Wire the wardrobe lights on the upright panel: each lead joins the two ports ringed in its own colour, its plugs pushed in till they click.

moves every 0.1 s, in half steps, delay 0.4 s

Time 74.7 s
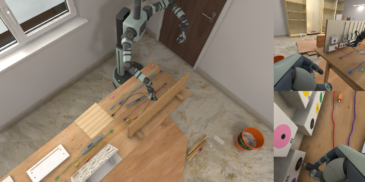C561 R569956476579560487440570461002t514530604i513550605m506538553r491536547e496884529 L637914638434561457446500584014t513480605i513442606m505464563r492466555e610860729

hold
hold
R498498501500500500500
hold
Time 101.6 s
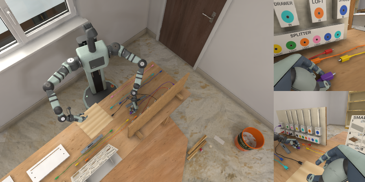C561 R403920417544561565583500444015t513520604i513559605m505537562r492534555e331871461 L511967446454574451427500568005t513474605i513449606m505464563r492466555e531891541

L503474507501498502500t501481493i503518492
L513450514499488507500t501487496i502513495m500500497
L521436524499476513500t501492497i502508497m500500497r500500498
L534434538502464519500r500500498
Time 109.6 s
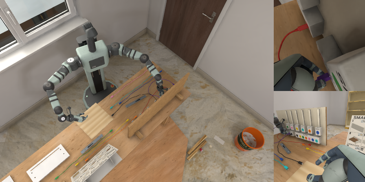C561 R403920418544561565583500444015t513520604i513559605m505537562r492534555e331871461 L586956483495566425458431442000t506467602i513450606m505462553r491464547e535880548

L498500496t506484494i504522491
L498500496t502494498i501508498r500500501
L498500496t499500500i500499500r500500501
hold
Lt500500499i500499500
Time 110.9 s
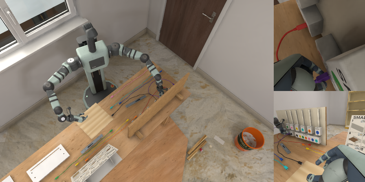C561 R403920417544561565583500444015t513520604i513559605m505537562r492534555e331871461 L585957482495565424457430443006t507473603i513445606m505463553r492465548e536880550

L487502514492498491500t501500500m500500502r500500502
L479504522482494484500m500500502r500500501
L475502528479492481500m500500502
L475502524480492483500
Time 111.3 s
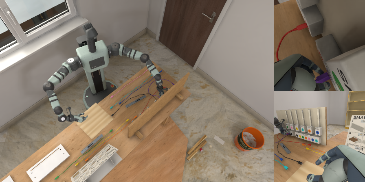C561 R403920417544561565583500444015t513520604i513559605m505537562r492534555e331871461 L585957483495565424457430443009t512476604i513445605m505463559r492466554e536880551

L482500514486496488500
hold
hold
hold
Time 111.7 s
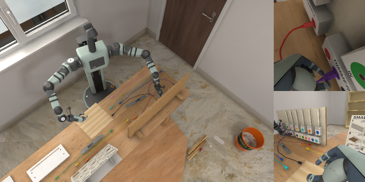C561 R403920418544561565583500444015t513520604i513559605m505537562r492534555e331871461 L582957487505556417451429449008t512476604i513446605m505464561r492466555e539881567

L502498499
L506496498i500502500
Lt500496501i500505500
Li500506500
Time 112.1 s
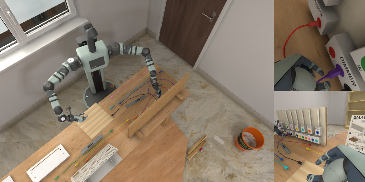C561 R403920417544561565583500444015t513520604i513559605m505537562r492534555e331871461 L581957487508553415449429451008t512476604i513446605m505464562r492466555e539881569

Lt500496500i500506500
Lt500496500i500502500
Lt501493498i501507498
Lt501486495i502514494m500500498r500500498
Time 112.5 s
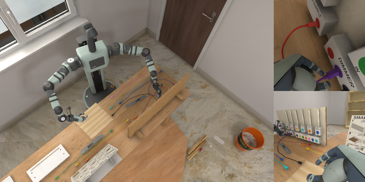C561 R403920417544561565583500444015t513520604i513559605m505537562r492534555e331871461 L581957487508553415449429451006t512474605i513448606m505464562r492466555e539881568

L501498497t502480491i504520490m500500497e499510492
L505496496t502481492i504520491r500500497
L506494493t502480491i504520490m500500497
L508492488m500500497r500500498
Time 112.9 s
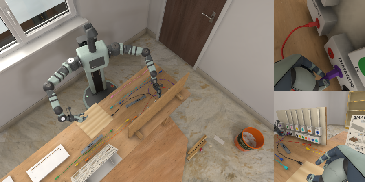C561 R403920417544561565583500444015t513520604i513559605m505537562r492534555e331871461 L581957487508553415449429451000t513469604i513453605m505464562r492466555e539881568

L507490482r500500498
L508488479t504482492i504519491m500500497r500500498
L508488477t504483493i503518492r500500498
L508488477t504484494i503517492m500500498r500500498
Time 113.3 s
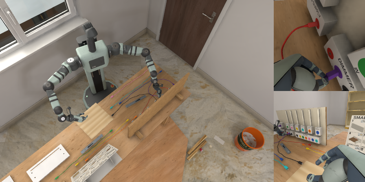C561 R403920418544561565583500444015t513520604i513559605m505537562r492534555e331871461 L582957487508553416449429451000t511467603i514454605m505463558r492466552e539882567

Lt504485495i503517493m500500498r500499498
L507490475t504487495i502516493r500499498
Lt504488496i502515494m500499498
Lt503490497i500512495r500499499
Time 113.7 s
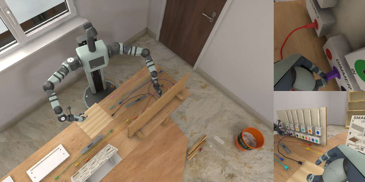C561 R403920418544561565583500444015t513520604i513559605m505537562r492534555e331871461 L583956486508554416450430450000t510467603i514454605m505463555r492466550e539882566

L513486475t501491497i497510496r500499499
L502494484t502496498i499506497m500500502r500500501
L495500493t502506500i499495500m500501506r500501504
L491504499t502512501i498489500m500501505r500500506
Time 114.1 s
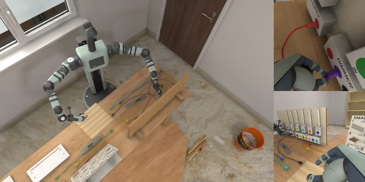C561 R403920418544561565583500444015t513520604i513559605m505537562r492534555e331871461 L582957487508555417450430449000t513467604i517454605m505463553r492465548e539882565

L489502505t502513501i499488500m500501507r500500506
L490492513i499488501r500501504
L492476517499502498500t500504500i500495500m500500504r500501503
L480462509499510492500t500501500i500499500
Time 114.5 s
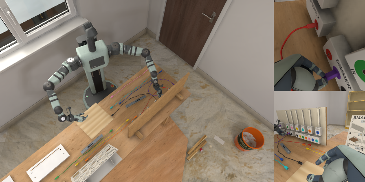C561 R403920417544561565583500444015t513520604i513559605m505537562r492534555e331871461 L582956486508553416449429450000t511469603i514452605m505463556r492465550e539882567

L462456492500522485500
L444460470501534478500i500501500
L431468451502544473500
L421478438501548471500
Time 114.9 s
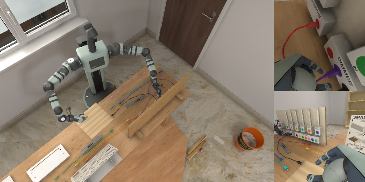C561 R403920417544561565583500444015t513520604i513559605m505537562r492534555e331871461 L580954488508553415448430452016t513480604i513440605m505464562r492466555e539880572

L420482430498548470500
L418490426498548470500
L419494424500548470500e495512448
L418500420501546471500
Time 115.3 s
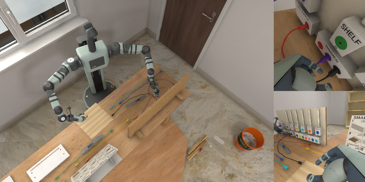C561 R403920417544561565583500444015t513520604i513559605m505537562r492534555e331871461 L568947480494553416426441467016t513480604i513441605m506464562r492466556e539879572

L420504419501546471500
L420508419500548470500
L420512419500548470500
L423516422501548471500
